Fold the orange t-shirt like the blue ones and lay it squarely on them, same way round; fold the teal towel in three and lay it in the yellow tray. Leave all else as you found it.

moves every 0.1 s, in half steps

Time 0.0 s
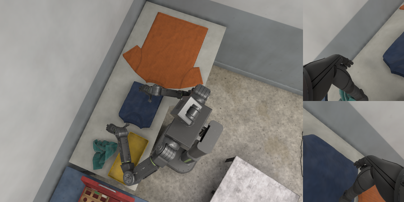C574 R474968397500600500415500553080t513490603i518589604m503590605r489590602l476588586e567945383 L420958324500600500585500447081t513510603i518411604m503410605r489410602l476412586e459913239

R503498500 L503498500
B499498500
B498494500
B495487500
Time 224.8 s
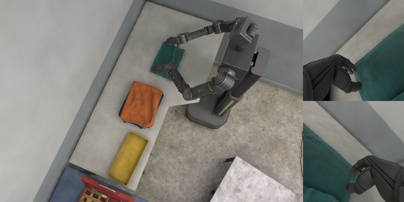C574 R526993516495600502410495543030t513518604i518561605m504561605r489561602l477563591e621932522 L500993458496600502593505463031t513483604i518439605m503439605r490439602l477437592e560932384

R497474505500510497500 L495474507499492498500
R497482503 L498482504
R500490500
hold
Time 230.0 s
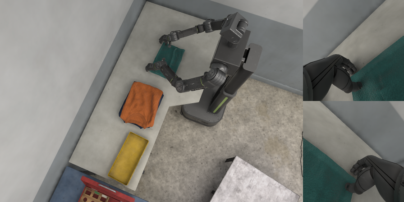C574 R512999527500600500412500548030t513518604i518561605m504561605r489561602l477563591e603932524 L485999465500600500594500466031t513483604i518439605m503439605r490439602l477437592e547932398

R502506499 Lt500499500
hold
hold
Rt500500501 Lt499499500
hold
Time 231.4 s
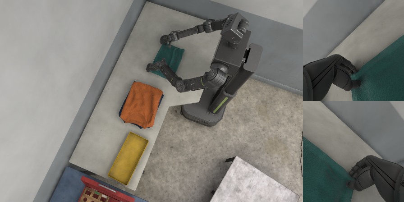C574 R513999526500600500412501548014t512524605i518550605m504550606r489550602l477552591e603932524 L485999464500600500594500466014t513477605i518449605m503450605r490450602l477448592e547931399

Ri500494500m500494500r500494500l500496500 Lt500494500i500505500m500505500r500505500l500506500
Ri500494500m500494500r500494500l500496500 Lt500493500i500505500m500506500r500505500l500506500
Ri500494500m500494500r500494500l500496500 Lt500493500i500506500m500506500r500505500l500506500
Ri500494499m500494499r500494500l500496500 L502504499t500497499i500506499m500506499r500506500l500506500
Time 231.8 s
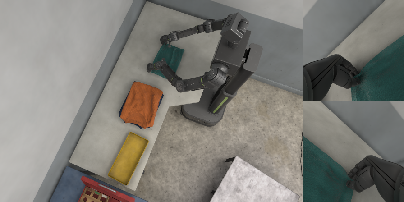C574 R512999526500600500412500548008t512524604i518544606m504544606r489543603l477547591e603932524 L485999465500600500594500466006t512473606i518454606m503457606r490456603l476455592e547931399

Ri500494498m500493499l500495500 Li499507499m500506500r500506500l501506500
Rt502516495i499491496m500495497l500494500 Lt501488497m500502499
R503504500t504531487i498485492m501492495 Lt503472489i498513494m501505496
R503504500t506540478i497480489m501490493 Lt506459478i498520489m501508493
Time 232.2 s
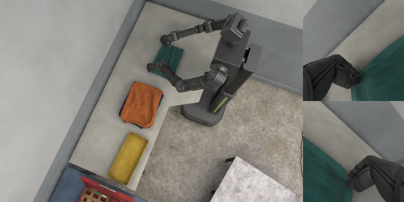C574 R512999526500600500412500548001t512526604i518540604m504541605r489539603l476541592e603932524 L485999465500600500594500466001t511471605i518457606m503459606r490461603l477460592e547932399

Lt508458474i498522488m501511493
Rt506538478i497479488
Rt506539477i497477486m501488493
Rm501487493 Li498523487
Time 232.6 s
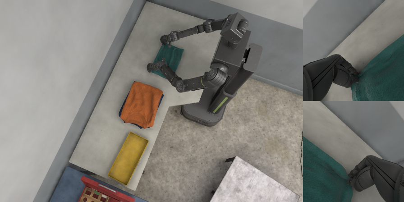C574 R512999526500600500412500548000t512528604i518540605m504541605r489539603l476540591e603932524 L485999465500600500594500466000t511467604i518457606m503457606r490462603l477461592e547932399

Rt506539477 L502504499m501513492
hold
Rt506540477
R501506502 L500504497
Rm502487493
R501504502
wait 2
L502506499
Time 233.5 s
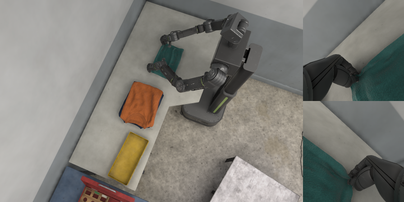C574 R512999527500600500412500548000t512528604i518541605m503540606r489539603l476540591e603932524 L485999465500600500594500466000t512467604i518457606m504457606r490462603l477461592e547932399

hold
L502504499
Rm502486492
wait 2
R504498499501500502500 L505498496
R509490498503500503500 L509490495501500502500
R515478493504498505500 L515478493502500506500
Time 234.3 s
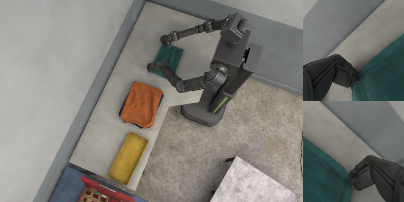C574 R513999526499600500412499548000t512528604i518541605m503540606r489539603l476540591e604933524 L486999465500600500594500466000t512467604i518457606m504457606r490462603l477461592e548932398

R521468491506498508500i496475485 L521466488504500507500
R527458488506498511500 L527458485503500510500t507462475
R528458487506498511500t506540476 L531456484503500510500
R531460487506498511500 L533458486505500512500
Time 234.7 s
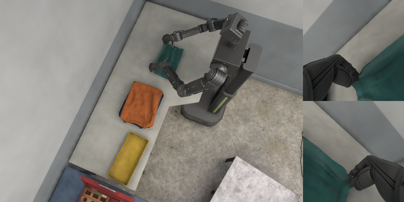C574 R516997525494600504412493547000t512529604i518542605m503540606r489539603l476540591e611934527 L490996463494600502594506466000t512467604i518457606m504457606r490462603l477461592e550934391

R530462486506498513500 L534460485506502513500
R534464485507496515500 L537462482507502515500
R537464482507496515500 L540462482506504516500
R541466481508496516500 L543464480507504518500
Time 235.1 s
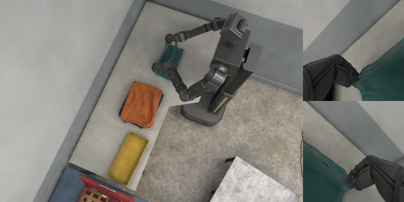C574 R522991522486599507412484545000t512529604i518542605m503540606r489539603l476540591e619934529 L495990460486599506593515465000t512467604i518457606m504457606r490462603l477461592e554936383

R541470481508496516500 L544470481507504518500
R541480481508496516500 L547478482507504518500e528506456
R543488483508496516500 L546488480507504518500
R546496480508494516500e552502501 L550496479507504518500
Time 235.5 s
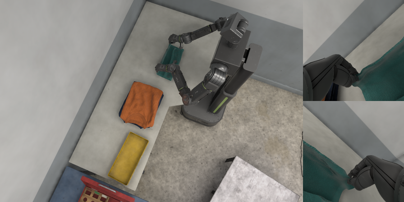C574 R528987520477597512413474542000t512529604i518542605m503540606r489539603l476540591e628935530 L502987457476597510590526464000t512467604i518457606m504457606r490462603l477461592e559937375

R547502479508494519500e554502496 L550502476507504518500
R549506477508492519500 L553506476507504518500
R550510479507492518500 L553508476507504518500
R550512479507492518500 L552510478508504519500
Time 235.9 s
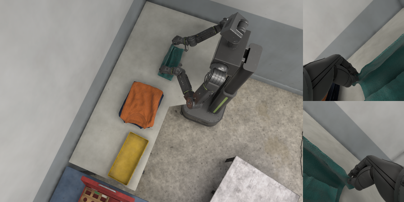C574 R535988517466593515415463537000t512529604i518542605m503540606r489539603l476540591e637935529 L510987454467593514586536464000t512466604i518457606m504457606r490462603l477461592e567939369

R549514480508492516500 L549514477508504519500
R546516480507494518500 L547516479508504516500
R541518481507494518500 L545520479508504516500
R540524482507494518500 L543526480507504515500
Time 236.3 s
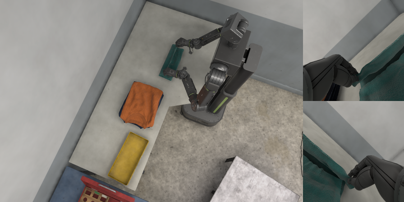C574 R542991514457589517417454532000t512529604i518542605m503540606r489539603l476540591e646936526 L517990451458589519581546464000t512466604i518457606m504457606r490462603l477461592e575940364

R538528484508494516500 L540530480507502515500
R537534485507494515500 L537534482507502515500
R534534485506494513500 L534536482507504515500
R529532488505496512500 L530534486506504513500e516502497
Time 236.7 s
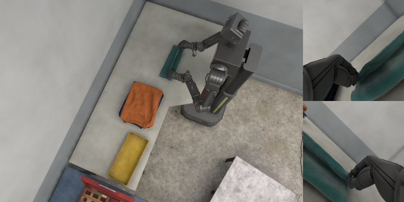C574 R547995512450584518420446528000t512530604i518542606m503540606r489539603l476540591e651937521 L522995448452585523577553465000t512466604i518457606m504457606r490462603l477461592e581940363

R522526489503496510500 L522526489
R513516494 L515516493502502506500
L507508496
hold
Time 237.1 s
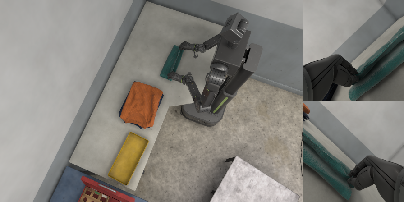C574 R550998511446582519422443526000t512530604i518542606m503540606r489539603l476540591e652937519 L525998447449582525574557464000t512466604i518457606m504457606r490462603l477461592e582941363

hold
hold
R503498500499500498500t506538478i496475486m502487492 L503498497499500498500t507463477m500514493l499499500
R504498499t504529486i497484492m501495495r499505500l499505501 L506498498t504474486i499514493m500507496r499495500l499496500
R506498498499500496500t501507497i499503499m500512501r499514501l498513502 L507498496497500497500t502497498i500497499m499493499r499486501l498487501
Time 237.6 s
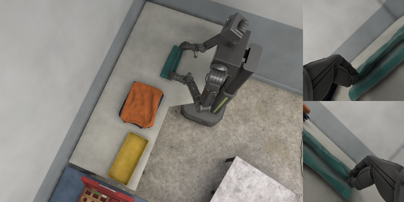C574 R550998511446582518422443526000t513530604i519543606m503541606r489541602l476543592e652937519 L526998447449583525574556464000t511466604i516456606m504456606r489460602l477459592e582941363

R506496498499500496500t500490501i500516500m500518499r500519500l500522501 L507498496499500496500t501514501i501485500m499487500r500480500l500479500
R506496498499500496500t500487501i499518500m500518499r501517500l501517500 L507496496499500496500t502518501i502484499m500487499r500485500l500481500
R506496498498500494500t500484501i499518499m500513498r501510499l502510499 L507496496499500496500t501519501i501485499m500487499r501492499l501489499
R506498498t500493500i499507499m500506499r501505499l501504499 L509496498497500497500t500508501i500493500m500493500r500495499l501495499
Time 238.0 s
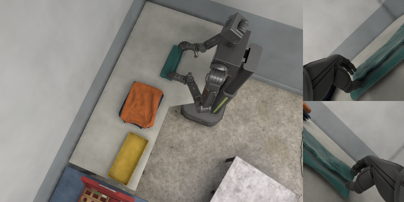C574 R551998510449584518420446527030t512518604i518562605m503561605r489559602l476562592e653937520 L527998446451584524576554464030t513482604i518439605m503440605r489442602l476439592e582940362

R505496496498500494500t500498500i500501500m500501500 L510498497496498495500t500502500i500498500m500497500
R505496496 L510498497t500499500r500497500
R505496496499500496500 L510498497498500494500i500501500
R506498498499500496500i500499500 L507498496
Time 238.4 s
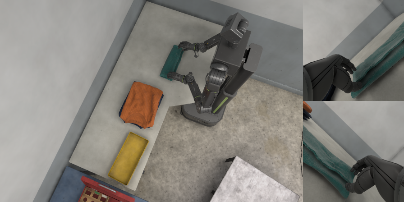C574 R552998510451586517419448527030t513518604i518561606m503561605r490561602l476563592e654936520 L528998446453586522577552463031t513482604i518439605m503439605r489439602l477437592e583940361

R506498498 L507496496499500496500
R506498498497500497500
hold
hold
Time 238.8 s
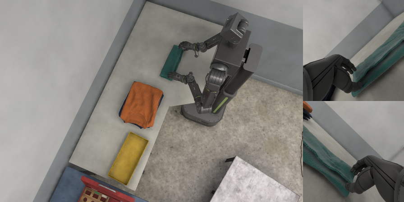C574 R552998510453587516418450528030t513518605i518561605m503561605r490561602l476563592e654936520 L529997446455586522578550463031t513482604i518439605m503439605r489439602l477437592e583940360

hold
L502500499
hold
R502500499500500497500 L504500499499500498500
R506500498498500494500 L507500496498500494500
R512500495497500490500 L512502495494500489500
R518500493494500484500 L518502493492500484500
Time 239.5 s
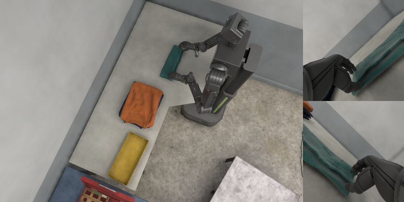C574 R553998509455588515417453528030t513518605i518561605m503561605r490561602l476563592e654936521 L530998445457588521579548462031t513482604i518439605m504439605r489439602l477437592e584940360

R522502489494500477500 L524502491489500478500
R527502488491500474500 L527502488487502475500
R528500487491500474500e496484532 L527500488487502475500
R530498486491500474500 L527500488487502475500
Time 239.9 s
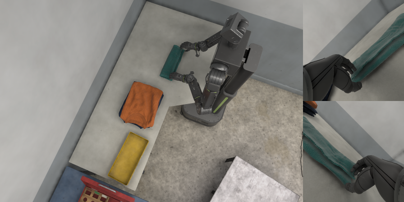C574 R557998508467594511411465530030t513518605i518561605m503561605r490561602l476563592e655934525 L534998444469594515585534459031t513482604i518439605m504439605r489439602l477437592e583939358

R533494486492500475500 L529496488488500476500
R537490485494500477500 L531490484491500479500
R533484486493500480500 L528482484492500481500
R525478490494500484500 L521476488493500485500
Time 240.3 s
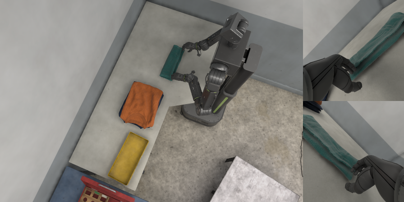C574 R563997505480598507408478531030t513518605i518561605m503561605r490561602l476563592e655931529 L539997441481598509588521457031t513482604i518439605m504439605r489439602l477437592e582937356

R512472495495500488500 L511472491494500487500
R504468499497500490500 L502468496495500491500
R497464503497500490500 L496464498496500493500e476490494
R493462504498500491500 L492462499496500493500
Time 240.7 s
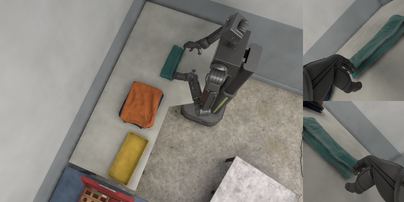C574 R564992505486599505406485532030t513518605i518561605m503561605r490561602l476563592e654929532 L540992440487599506589514457031t513482604i518439605m504439605r489439602l477437592e580936354

R491462505498500494500 L487464500496500493500
R489466506498500494500 L486468502
R491474505 L491476502497500497500
L496486501499500498500
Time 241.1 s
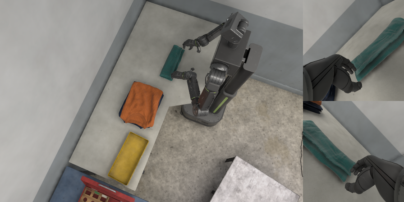C574 R563987506490599504406489532030t513518605i518561605m503561605r490561602l476563592e652927535 L538988440490599505590511457031t513482604i518439605m504439605r489439602l477437592e576935354

hold
hold
L502498499
hold
R500500500t500497500i500503500m500503500r500503500l500503500 L500498500t500503500i500497500m500497500r500497500l500497500
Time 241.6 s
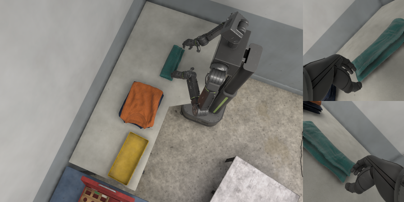C574 R563986506490599504406490532030t513518605i518561605m503561605r490561602l476563592e652927536 L538986441491599504590510457031t513482604i518439605m504439605r489439602l477437592e576935354

R493500498r500504500 L494500505
R484500500499502498500i500503500m500503500 L483500511499500498500r500497500
R473500499 L473500520500498497500
R463500499499504496500 L463500528499498496500
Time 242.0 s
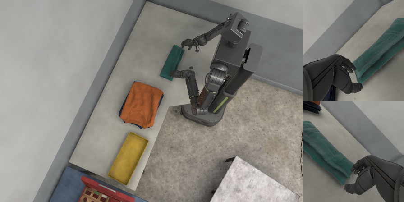C574 R560986506491600503406491533036t512515605i518564605m503564605r490565602l476566592e650928535 L535987443492600504590509457036t513485604i518436605m503436605r489436602l477434592e574936356

R457502502499504496500 L460502530499496496500
R454504502499506496500e455518493 L459504532497498497500
R459506503499506496500 L462504529497496497500
R461506504498506494500 L465506527499498496500
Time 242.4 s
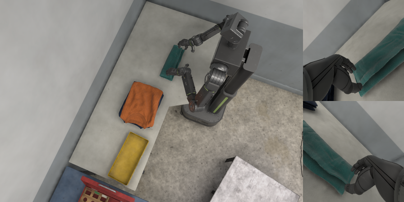C574 R553987506494600503407493536036t512515605i518564605m503564605r490565602l476566592e643931533 L529987447494600503591507458037t513485604i518436605m503436605r489436602l477434592e570938362

R465508505 L468506521498496494500
R468510506496504495500 L470510517
R470518507498504494500 L472516513498496494500
R471526509498502494500 L475526510498496494500
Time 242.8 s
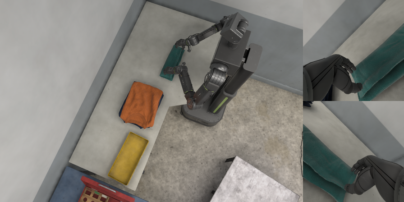C574 R547990508497600501408497538036t512515605i518564605m503564605r490565602l476566592e638933532 L523990451497600501592503460037t513485604i518436605m503436605r489436602l477434592e567939367

R478536508498500494500 L481536508498496494500
R485542507 L487544506499496496500e492504522
R493544504 L494546502
R498544501 L497544500
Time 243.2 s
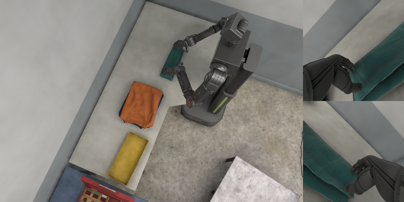C574 R544997509500600500407500538036t512515605i518564605m503564605r490565602l476566592e634935530 L521997452500600500593500462037t513485604i518436605m503436605r489435602l477434592e566939371

R500536500500500500500 L500536497
R502528499 L502528499
R502518499 L502518499
hold
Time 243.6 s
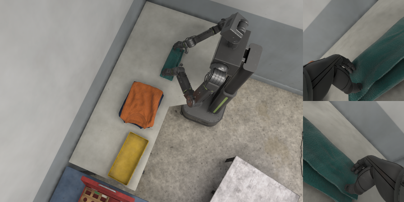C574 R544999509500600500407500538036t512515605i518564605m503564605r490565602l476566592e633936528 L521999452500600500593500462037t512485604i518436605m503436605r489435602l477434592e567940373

hold
L502500499
hold
hold
L502502499
R502502499m500501501
R502504499 L502504499
Rt501500500
Lt500501500
R502504499 L502504499i500500501
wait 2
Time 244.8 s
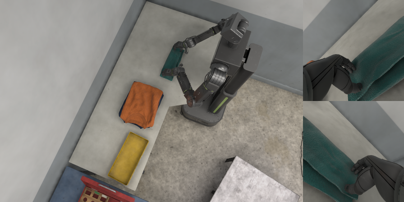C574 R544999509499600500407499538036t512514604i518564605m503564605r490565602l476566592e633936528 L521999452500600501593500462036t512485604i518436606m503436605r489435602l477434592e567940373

R502504499m501502501 L502504499
R502506499 Lm500500501
Ri499501500
Lt501501501
Li500499499
Ri500501500
Lt501502500
Lm499499500
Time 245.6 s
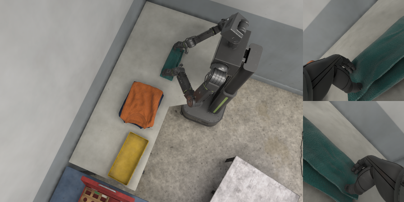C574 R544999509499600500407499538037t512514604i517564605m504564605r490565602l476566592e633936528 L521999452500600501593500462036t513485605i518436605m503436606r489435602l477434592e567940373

Rm500501500 Lt501500500m500501500l500501500
R502504499t501505500i500496500m500495500r500496500l500496500 Lt500495500i500504501m500506500r500505500l500505500
Rt500505500
Ri500495500r500495500 L500506500t500495500i500505500r500505500l500505500
Rt500505500i500495500m500495500r500496500l501496500 Lt500495500i500506500m500506500r500505500l500505500
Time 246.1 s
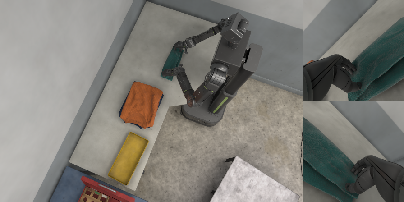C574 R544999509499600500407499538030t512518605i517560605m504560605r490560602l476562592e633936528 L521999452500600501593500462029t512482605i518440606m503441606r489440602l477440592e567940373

Rm500495500r500496500l501496500 L502504499t500495500i500507500m500506500r500505500l500505500
R503506500t500505500i500495500r500496500l500496500 Lt500494500m500506500r500505500l500505500
Rt500506500i500495500m500495500r500496500l500496500 Lt500493500i500507500m500506500r500505500l500505500
Ri500495500m500495500r500496500l500495500 Lt500493500i500507500m500506500r500505500l500505500
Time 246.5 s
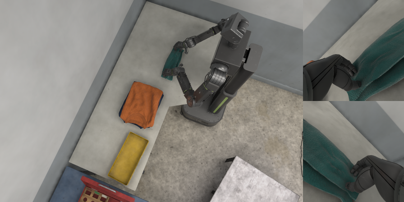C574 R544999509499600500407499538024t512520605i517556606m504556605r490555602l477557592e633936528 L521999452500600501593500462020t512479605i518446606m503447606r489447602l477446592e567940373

Rt500507500i500494500m500495500r500496500l500494500 Lt500492499i500507499m500506499r500505500l500505500
R503504500t500508499i500494500m500495500r500496500l500494500 Lt500496499i500508499m500506499r500505500l500505500
Rt500503499i500493500m500495500r500496500l500494500 Li500508499m500506499r500505500l500505500
Ri500492499m500494500r500496500l500494500 Lr500505500l500505500
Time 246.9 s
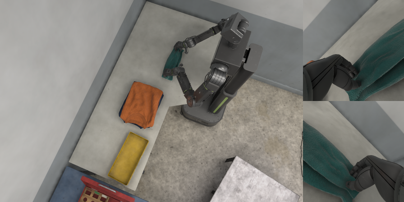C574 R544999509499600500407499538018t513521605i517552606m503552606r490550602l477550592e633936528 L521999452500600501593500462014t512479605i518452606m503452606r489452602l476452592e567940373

Ri500492499m500494499r500496500l500494500 Li500508499m500506500r500506500l500505500
Ri500492499m500494499r500496500l500494500 Li500503499m500506499r500506500l501505500
R504506499i500492500m500494500r500496500l500494499 Lm500506499r500506499l501505500
Ri500492499r500496500l500495499 Lt501493499i499505499m500503499r500506499l500504500
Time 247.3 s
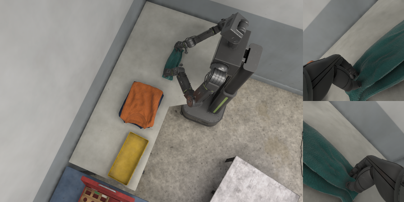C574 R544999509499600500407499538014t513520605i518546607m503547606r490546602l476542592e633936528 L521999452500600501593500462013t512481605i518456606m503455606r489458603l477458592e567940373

Ri500496499m500499500r500495500 L503504497t502476493i499513495m501507497l500503500
Rt501521494i499488495m500495497r500493500 Lt504461483i498521490m501510494
Rt503536486i498480491m501491495 Lt506454475i497526486m501513492
R504504499t505543477i497475487m501488494 L502506499
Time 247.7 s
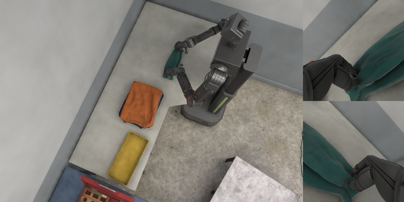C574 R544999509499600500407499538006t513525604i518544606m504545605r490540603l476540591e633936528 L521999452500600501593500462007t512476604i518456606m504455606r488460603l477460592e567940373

Lm501514492
R502506499t505540477i497474486m500488494
L500504497t506458476i497527485m500515492
Rt505541476i496474485m500487494
